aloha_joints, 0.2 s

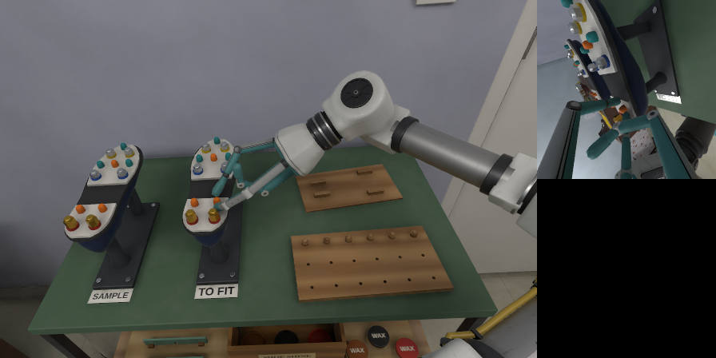R joints 126 70 -103 112 -33 63 -13, 503 -75 165, -11 82 -56, -78 -42 -47, 42, tips 0 -20 200, -38 -22 122, -16 9 200. Torso joints 127. Base. Camera 87 -177 590, 74 3 -67, -2 -100 -6
[2.206, 1.215, -1.805, 1.955, -0.573, 1.099, -0.228, 0.24, 0.000, -0.020, 0.200, -0.038, -0.022, 0.122, -0.016, 0.009, 0.200, 0.127, 0.000, 0.000, 0.000]

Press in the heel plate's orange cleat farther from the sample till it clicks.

[2.209, 1.215, -1.803, 1.954, -0.572, 1.101, -0.225, 0.25, 0.000, -0.020, 0.200, -0.038, -0.022, 0.122, -0.016, 0.009, 0.200, 0.127, 0.000, 0.000, 0.000]
